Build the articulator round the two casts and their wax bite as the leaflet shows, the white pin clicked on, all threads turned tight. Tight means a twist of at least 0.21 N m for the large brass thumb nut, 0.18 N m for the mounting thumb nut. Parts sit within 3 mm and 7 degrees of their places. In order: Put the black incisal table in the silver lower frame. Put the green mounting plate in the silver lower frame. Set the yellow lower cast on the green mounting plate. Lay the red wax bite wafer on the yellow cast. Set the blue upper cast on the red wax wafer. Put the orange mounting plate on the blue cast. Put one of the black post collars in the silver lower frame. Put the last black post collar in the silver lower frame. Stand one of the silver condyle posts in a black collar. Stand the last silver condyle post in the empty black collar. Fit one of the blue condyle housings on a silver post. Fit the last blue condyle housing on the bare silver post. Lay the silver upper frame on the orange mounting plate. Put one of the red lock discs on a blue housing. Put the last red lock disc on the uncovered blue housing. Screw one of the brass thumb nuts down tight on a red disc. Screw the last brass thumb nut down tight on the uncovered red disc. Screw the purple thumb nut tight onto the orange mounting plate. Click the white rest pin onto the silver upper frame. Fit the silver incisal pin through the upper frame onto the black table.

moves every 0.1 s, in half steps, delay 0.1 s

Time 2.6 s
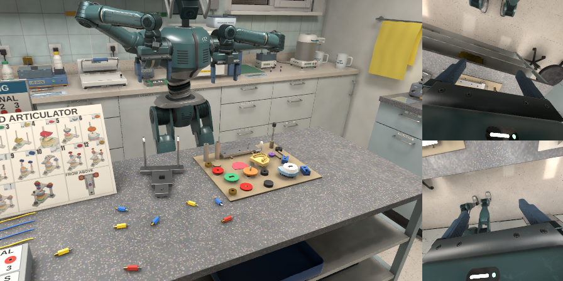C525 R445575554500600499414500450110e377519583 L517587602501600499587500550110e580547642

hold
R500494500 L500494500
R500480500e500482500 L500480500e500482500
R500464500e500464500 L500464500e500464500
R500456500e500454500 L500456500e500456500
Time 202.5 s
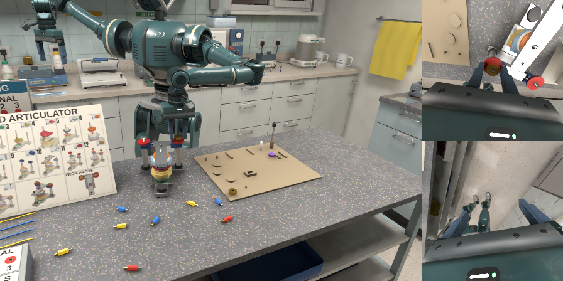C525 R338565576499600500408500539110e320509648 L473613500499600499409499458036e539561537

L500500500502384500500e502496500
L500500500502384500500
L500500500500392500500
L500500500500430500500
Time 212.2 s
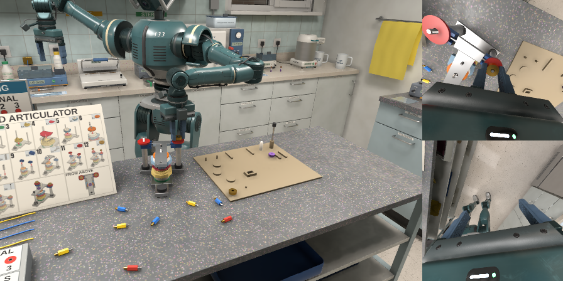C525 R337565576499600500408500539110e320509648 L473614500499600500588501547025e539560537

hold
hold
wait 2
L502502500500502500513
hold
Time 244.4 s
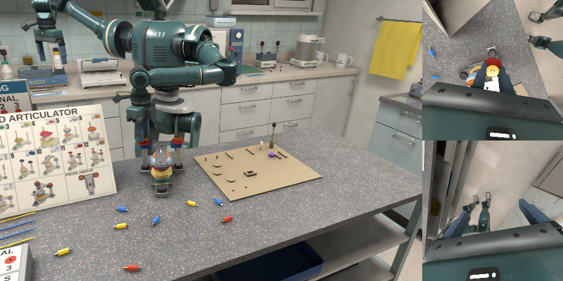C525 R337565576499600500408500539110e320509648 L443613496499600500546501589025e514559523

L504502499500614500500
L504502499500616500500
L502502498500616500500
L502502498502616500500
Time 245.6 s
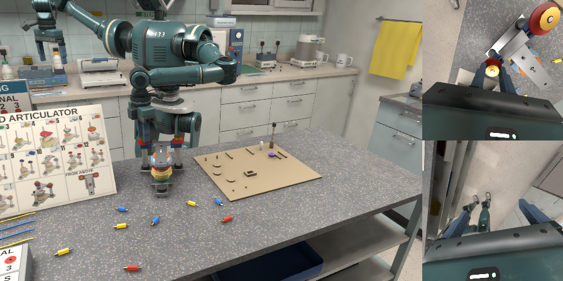C525 R338565576499600500408500539110e320509648 L443613496500600500562500422033e514558523

hold
L500500500500474500500
L500498500500430500500e502496500
L500498500500396500500
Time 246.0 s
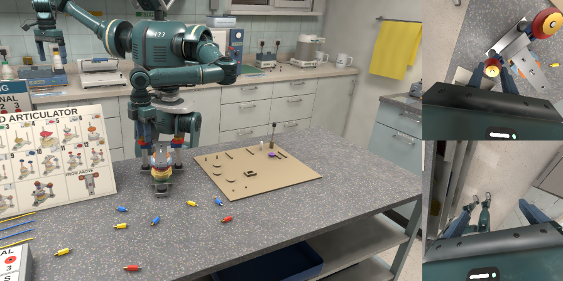C525 R338565576499600500408500539110e320509648 L443613496500600500572500431036e514558523

L500498500500384500500
L500500500500382500500
L500500498498384500500
L500500500498384498500
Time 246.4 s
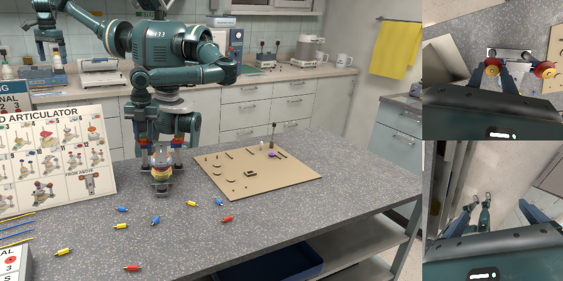C525 R338565576499600500408499539110e320509648 L443613496499600500600501508036e514558523

L500500500500382500500
L500500500500382500500
L500500500500384500500e500500500
L500500500500382500500
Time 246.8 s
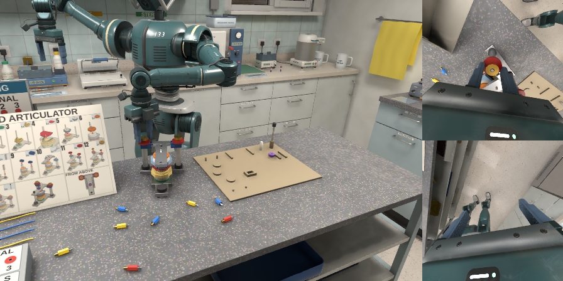C525 R338565576499600500408499539110e320509648 L443613496500600500560500580036e514559523

L500500500500382500500
L500502500500384498500
L498500500500384498500
L500500500498384500500
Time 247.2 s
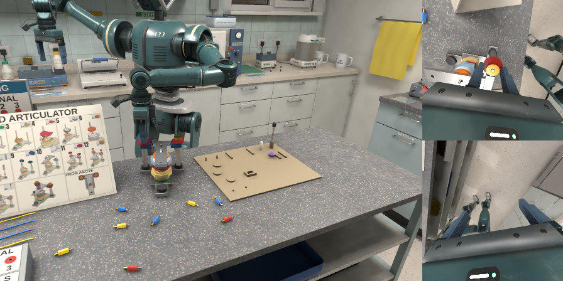C525 R338565576499600500408499539110e320509648 L443613496500600500478500598036e514560523

L500500500498382500500
L500500500500382500500e500500500
L500500500500384498500
L500500500500384498500
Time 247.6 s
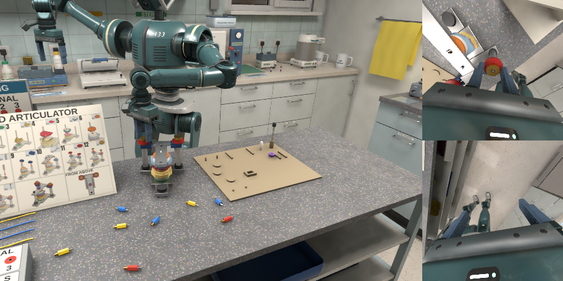C525 R338565576499600500408499539110e320509648 L443613496499600500412499548036e514561524

L500500502500382500500
L500500500500382500500
L500500500500382498500
L500500500500408498500
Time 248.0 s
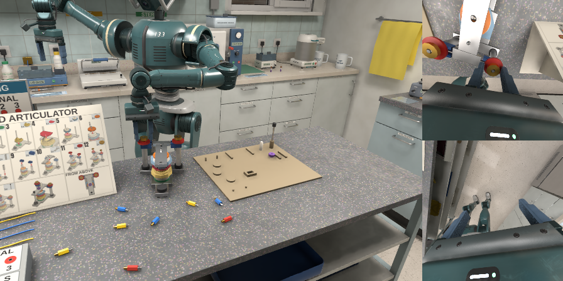C525 R338565576499600500408499539110e320509648 L443613496499600500406499465036e514562524

L500500500498454500500
hold
hold
hold
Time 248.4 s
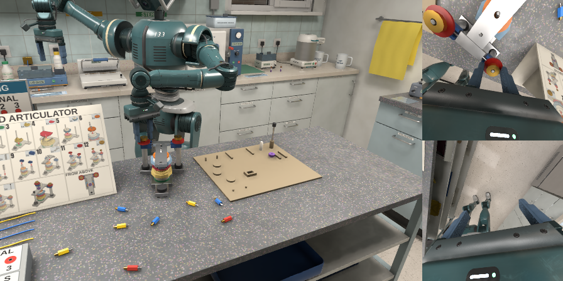C525 R338565576499600500408500539110e320509648 L443613496499600499422499438036e514563524

L500500500502500500464
hold
hold
hold
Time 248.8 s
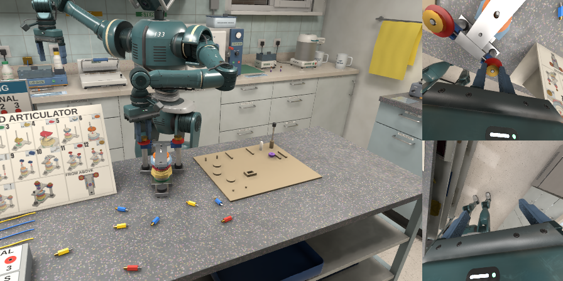C525 R338565576499600500408500539110e320509648 L443613495499600500422499438025e514563524

hold
hold
L502500502500528500500
L502502502500574500500
L502502502500608500500
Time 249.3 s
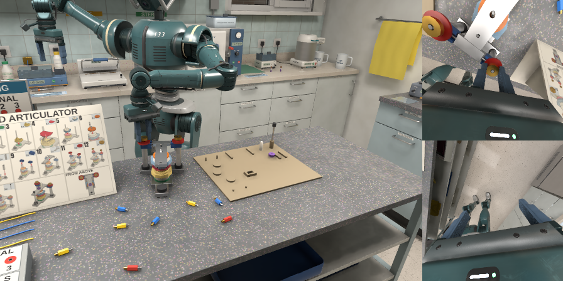C525 R337565576499600500408500539110e320509648 L443613495499600500414499449025e514563524

L502502502500620500500
L502502502500622500500
L502502502500624500500e502488498
L502502502500624502500
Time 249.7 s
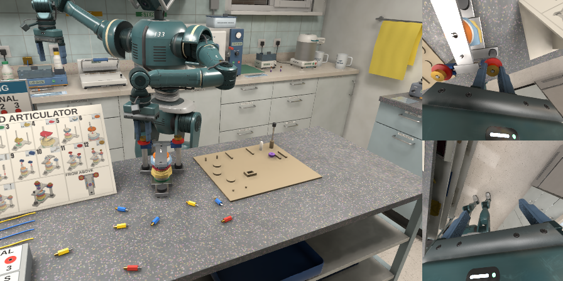C525 R337565576499600500408500539110e320509648 L443613495500600500410500543025e513561524

L502502502502622502500
L502502502502622500500
L504502501502622500500
L504502501502624500500
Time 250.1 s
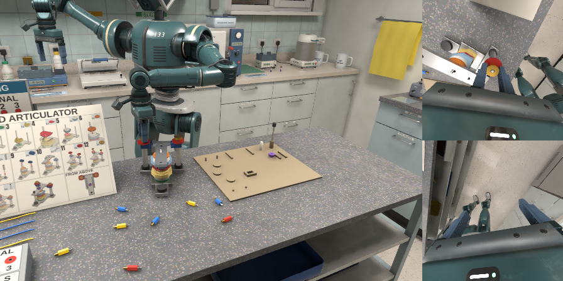C525 R338565576499600500408500539110e320509648 L443613496500600499465501594025e514560523

L504502501502624500500
L504502501502622500500
L504502501502622500500
L504502501502608500500
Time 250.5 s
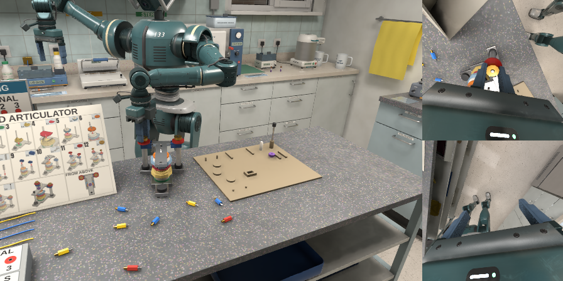C525 R338565576499600500408500539110e320509648 L443613496499600499550501586025e514560523

L502502500502584500500
L502502498502566500500
L502502498502560500500
L502502498502546500500
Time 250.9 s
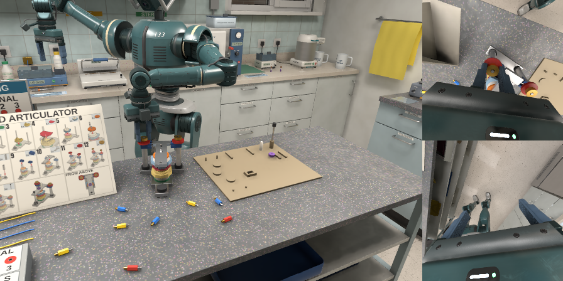C525 R338565576499600500408500539110e320509648 L443613496499600500590501543025e514559523

hold
L502502498500506498500
hold
hold
L502502498500516500500
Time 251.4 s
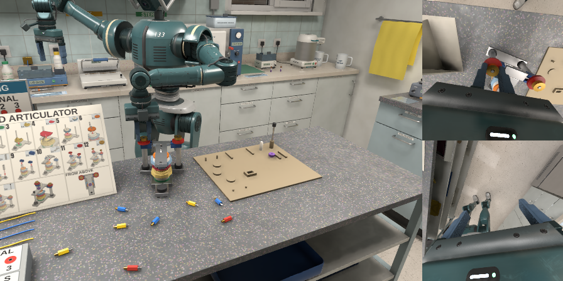C525 R338565576499600500408500539110e320509648 L443613496499600500596501529025e514559523

L502502498500530500500e502494500
L502502498500524500500
hold
hold
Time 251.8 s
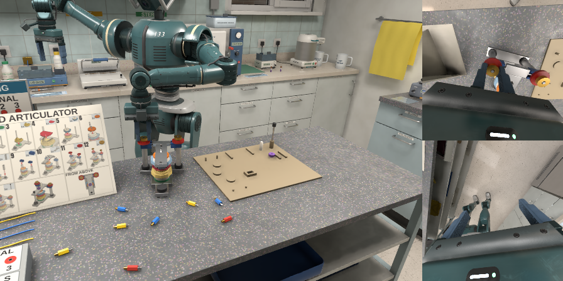C525 R338565576499600500408500539110e320509648 L443613496499600500599501516025e514558523

hold
L502502498500508500500
L502502498500512500500
hold
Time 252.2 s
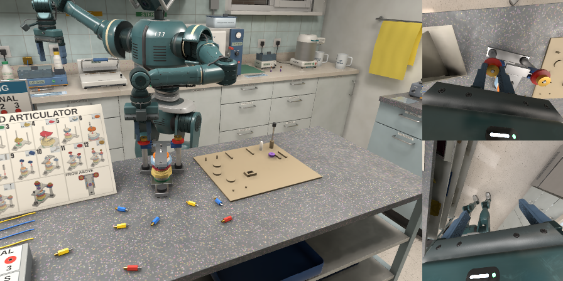C525 R338565576499600500408500539110e320509648 L443613496499600500599501513025e514558523

L502502498500504500500
hold
hold
L500500500500500500500
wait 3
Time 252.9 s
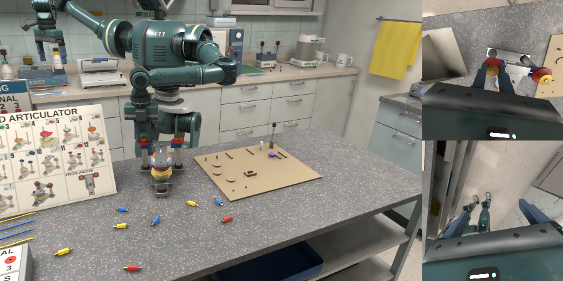C525 R338565576499600500408500539110e320509648 L443613496499600500599501510025e514558523

L500500500500500500513
hold
hold
L500500500
hold
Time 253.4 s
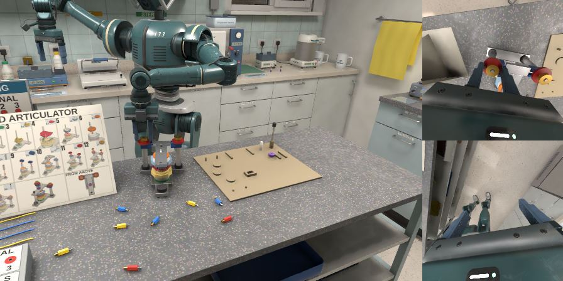C525 R338565576499600500408500539110e320509648 L443613496499600500599501510038e514558523

hold
L502466500
L506436501500498500500
L520432503500488500500
L537452510500474498500
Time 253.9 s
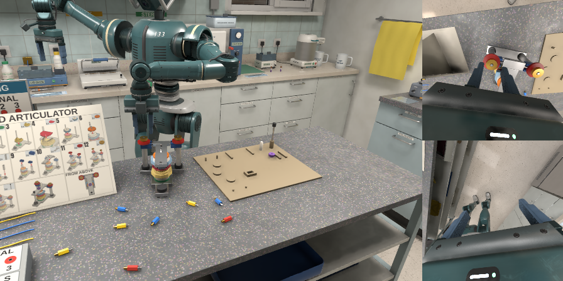C525 R338565576499600500408500539110e320509648 L444605496499600500599501511038e515556523

L566478518500452498500
L593502527500430500500
L616518532500416500500
L626522536500410500500
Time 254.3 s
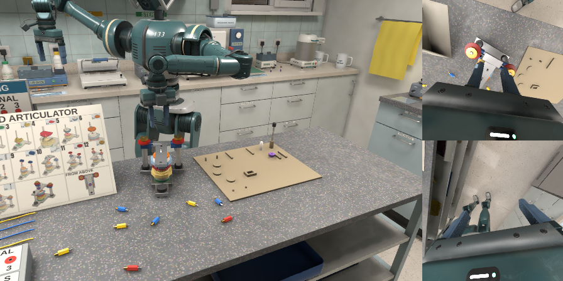C525 R338565576499600500408500539110e320509648 L460602500499600500587501549038e527553528

L630524536500406498500
L628524536500406498500
L628526536500404500500
L628526536500406500500
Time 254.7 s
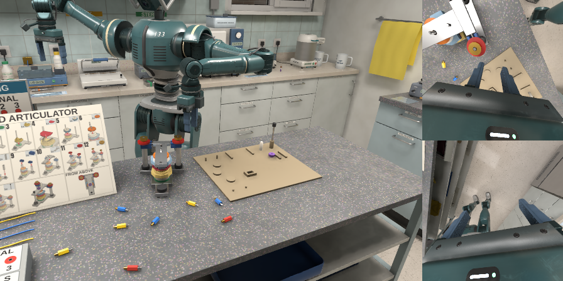C525 R338565576499600500408500539110e320509648 L487607508500600499536501593038e549553545

L630524536500406498500
L628524536500406498500
L628524536500406500500e540474605
L630524536500406500500e530478604
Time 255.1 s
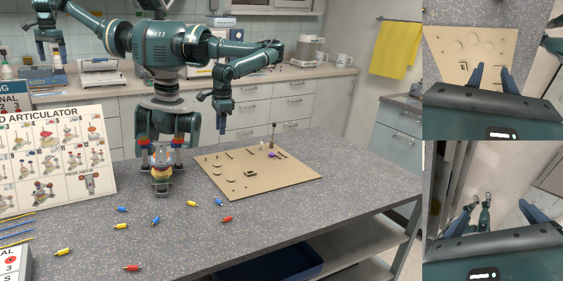C525 R338565576499600500408500539110e320509648 L514613515500600499467501594038e563547568

L630524536500406498500
L630524536500406498500
L626524536500408498500
L622524535500410498500e503486561
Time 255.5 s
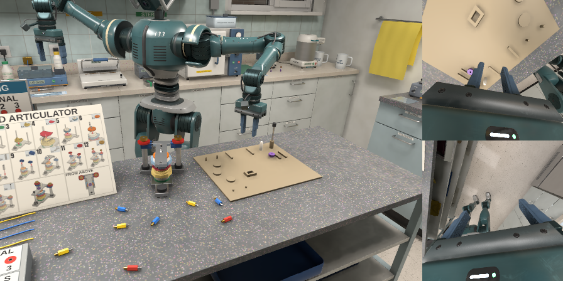C525 R338565576499600500408500539110e320509648 L542618522500600500414500551038e568542588

L605528531498424498500e501498545
L585536523498438498500e500500524
L556552515500460498500
L531564509500478500500
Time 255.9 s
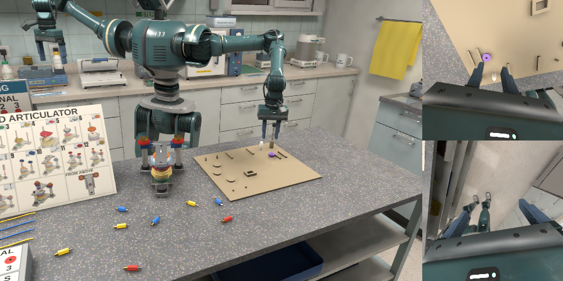C525 R338565576499600500408500539110e320509648 L563625528500600500400500501038e568540598

L512558504500490500500
L504544503
L500524500
hold
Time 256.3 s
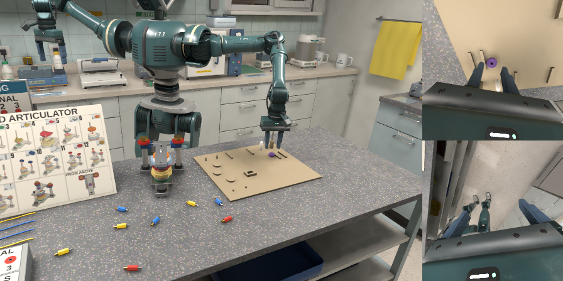C525 R338565576499600500408500539110e320509648 L565636529500600500400500494038e568542594

hold
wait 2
L502516502
L502532502
L502536502
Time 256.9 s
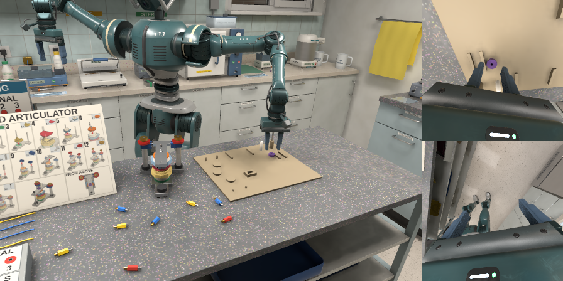C525 R338565576499600500408500539110e320509648 L565639529500600500400500494038e568542592

L502530502
L500516500
hold
hold
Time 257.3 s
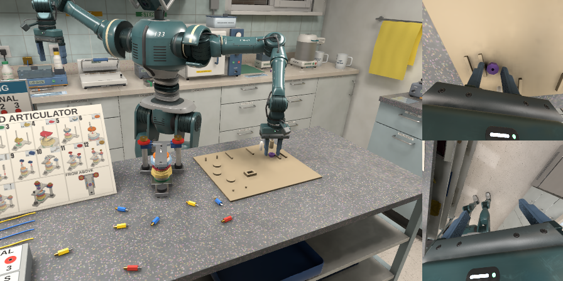C525 R338565576499600500408499539110e320509648 L566644529500600500400500494038e568543589

L500500500
L500500500500500500462
hold
hold
hold
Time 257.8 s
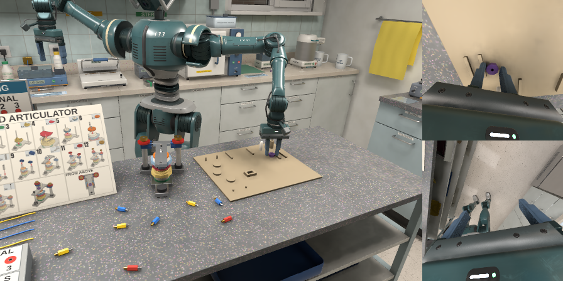C525 R338565576499600500408500539110e320509648 L565644529500600500400500494025e568543589

hold
hold
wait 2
L498464500e502498527
L494430497500498500500e502490541
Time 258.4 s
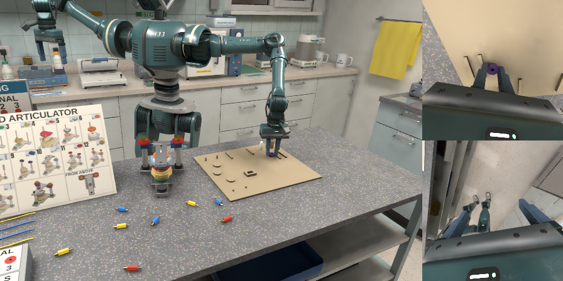C525 R338565576499600500408499539110e320509648 L565641529500600500400500494024e568543591

L479420491500490500500e501488535
L458432481500482500500e500496512
L431444465500468500500
L408456453500458500500
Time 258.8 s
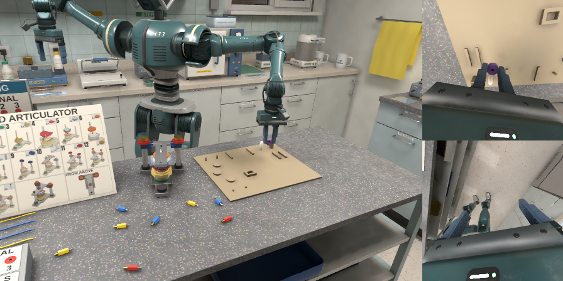C525 R338565576499600500408499539110e320509648 L559627526500600499401500485024e568542595

L391462447500452500500
L385464446500450500500
L385464446500448500500
L385462446500446502500
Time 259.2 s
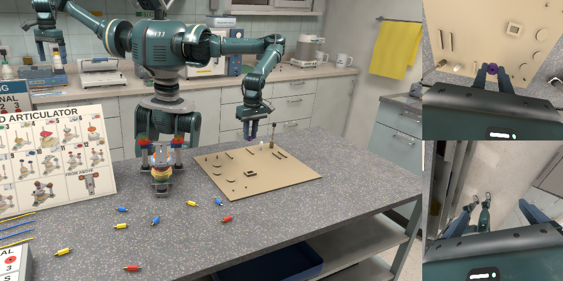C525 R338565576499600500408499539110e320509648 L536619516501600500412500452024e567543584

L387462446500446502500
L385462444500448500500
L385462444500448500500
L385462444500448502500
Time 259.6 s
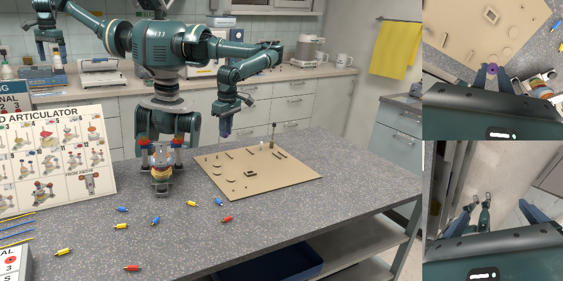C525 R338565576499600500408499539110e320509648 L512610504500600500437500422024e562548565

L385462446500448502500
L385460446500448500500e426504405
L387462446500448500500
L389462446498448500500
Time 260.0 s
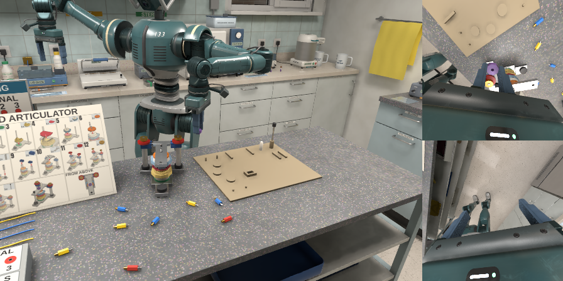C525 R338565576499600500408499539110e320509648 L488602493499600501470500404024e548552544

L396466451498452500500
L406470455498458500500
L425490464500466502500
L445512473500474502500
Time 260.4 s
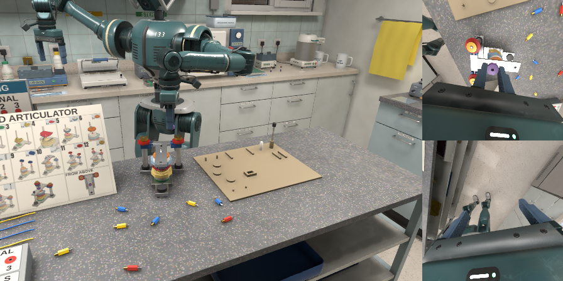C525 R338565576499600500408499539110e320509648 L466595483499600500503500400024e529551529

L468540483498484500500
L483558491498492500500
L494556497
L500542500
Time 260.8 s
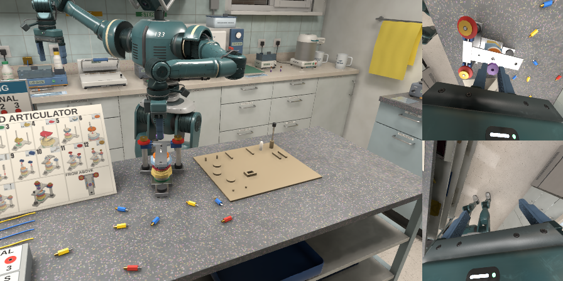C525 R338565576499600500408499539110e320509648 L460604480499600500514500401024e521553525

L502522500
hold
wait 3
L500502500
L500506498
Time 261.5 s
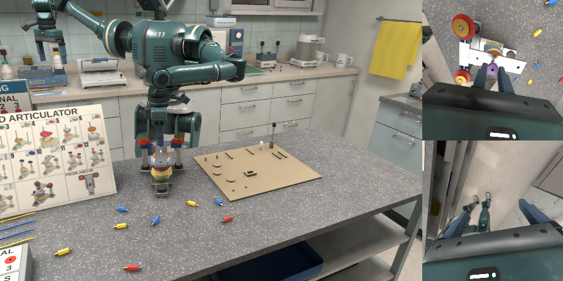C525 R338565576499600500408500539110e320509648 L460608480499600499514500401024e521555526

L500510498
L500512498502500500500
L500512500
L500510500
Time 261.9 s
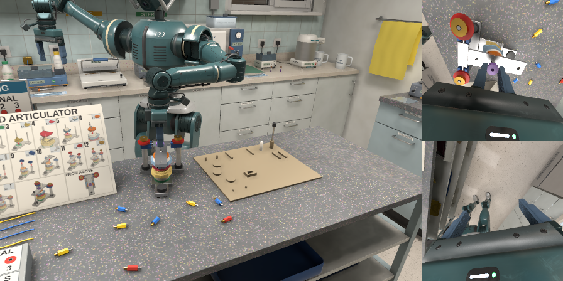C525 R338565576499600500408500539110e320509648 L460609479499600500514500401024e521556526

L502510500
L502512500
L500512500
L500510500
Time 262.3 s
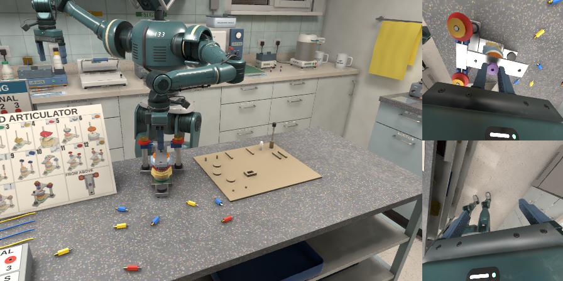C525 R338565576499600500408500539110e320509648 L460612480499600500514500401024e521557526

L500508500
hold
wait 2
L500512500
L500518500500508500500
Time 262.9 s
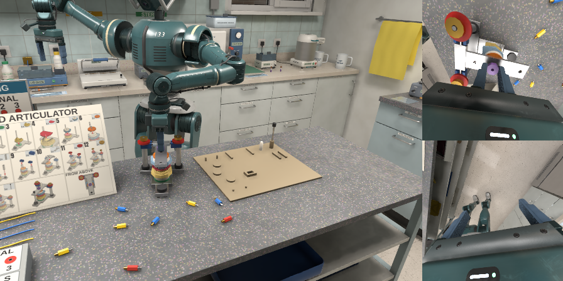C525 R338565576499600500408500539110e320509648 L460613479499600500514500401024e521558526

L500520500500546500500
L500520500500590500500
L500520500500612500500
L500520500500616500500
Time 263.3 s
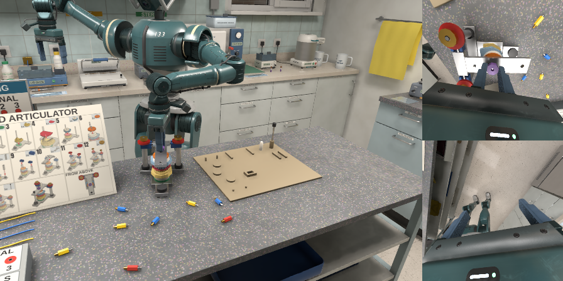C525 R338565576499600500408500539110e320509648 L460613479499600500482499402024e521558526

L500520500500618500500e500496500
L500520500500618500500
L500520500500616500500
L500520500500616500500
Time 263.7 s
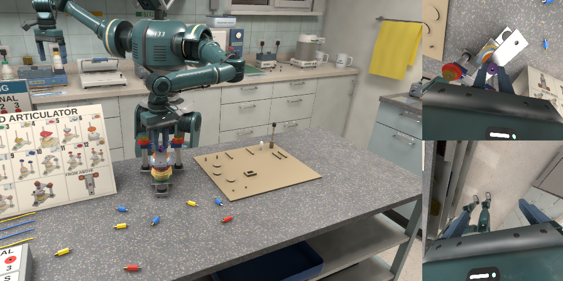C525 R338565576499600500408500539110e320509648 L460613479499600500415499448024e520556525

L500520500500618500500
L500520500500618500500
L502520500500616500500
L502520500500616500500
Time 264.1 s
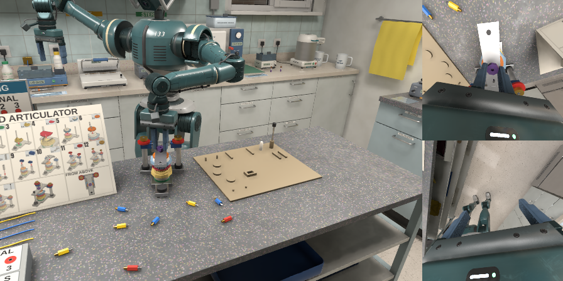C525 R338565576499600500408500539110e320509648 L460613479499600499404500529024e520556525

L502520500500618500500
L502520502500618498500
L502520500500616498500
L502520500502616500500
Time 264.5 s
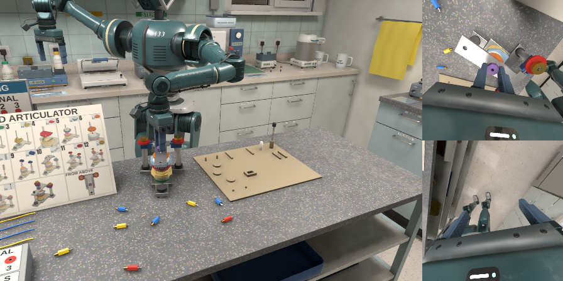C525 R338565576499600500408500539110e320509648 L460613479499600498458501591024e520556525

L502520500502618500500e502496500
L502520500500616500500
L502520500500616500500
L502520500500618500500
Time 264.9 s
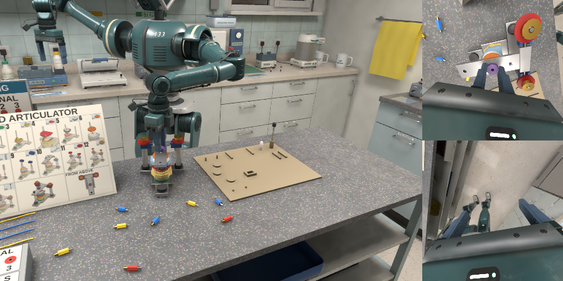C525 R338565576499600500408500539110e320509648 L460613479499600499540502592024e521555525

L502520500500618500500
L502520500500618500500
L502520500500616500500
L502520500502616500500
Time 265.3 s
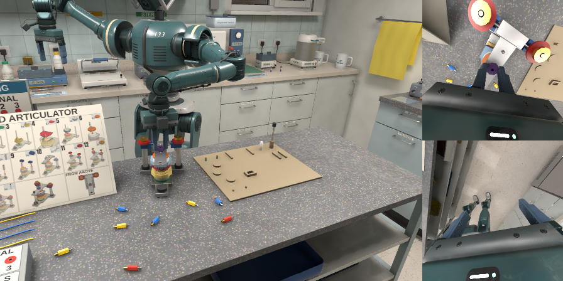C525 R338565576499600500408500539110e320509648 L460613480498600499598502521024e521555526

L502520500502616500500
L502518500500610500500
L502512500500570500500
L502504500502528500500
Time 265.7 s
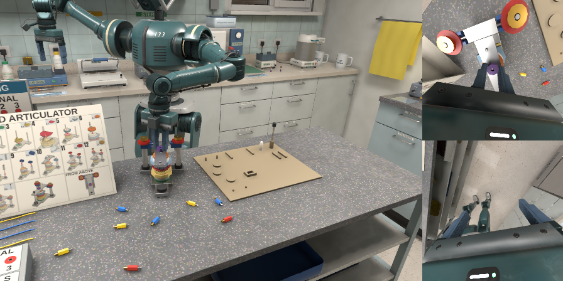C525 R338565576499600500408500539110e320509648 L460613479498600499587501451024e521555525

L502502500
L502502500500500500511
hold
hold
